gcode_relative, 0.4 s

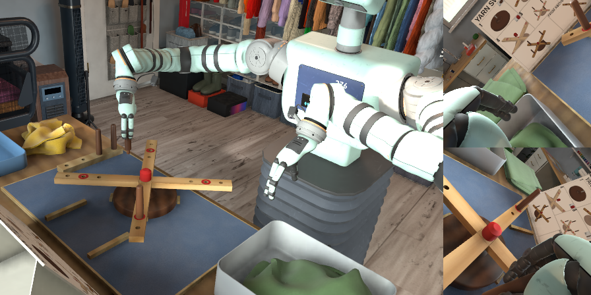R 445 -394 158, 0 -2 -100, 68 74 -1, 9, tips 13 28 104, 19 50 105, 4 50 105. L 394 76 204, 0 0 -100, -100 1 0, 81, tips 13 10 103, 18 -89 104, 3 -90 105. Base. Camera 1075 446 678, -69 -56 -46, -66 74 9

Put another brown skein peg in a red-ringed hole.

T1 G91 G1 X-33.4 Y90.8 Z2.8 A-0.1 B0.2 C4.8 S0.0
